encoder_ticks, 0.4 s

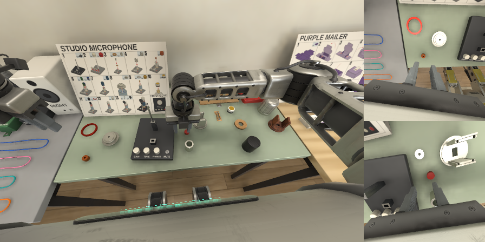R joints 74 23 -92 108 -107 86 -94, 361 -36 57, 0 1 -100, -2 -100 -1, 39. L joints 54 81 -45 125 92 -101 27, 331 340 192, 0 0 -100, -26 -97 0, 28. Torso joints 373. Base. Head -6 55. Camera 112 -8 475, 57 -6 -82, -11 -99 0
2885,2314,1004,3277,834,3032,983,39,2667,2972,1541,3470,3090,899,2352,28,373,0,0,2048,1979,2674

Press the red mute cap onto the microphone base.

2874,2351,991,3257,818,3004,920,44,2667,2971,1540,3470,3090,898,2352,28,373,0,0,2048,1980,2674
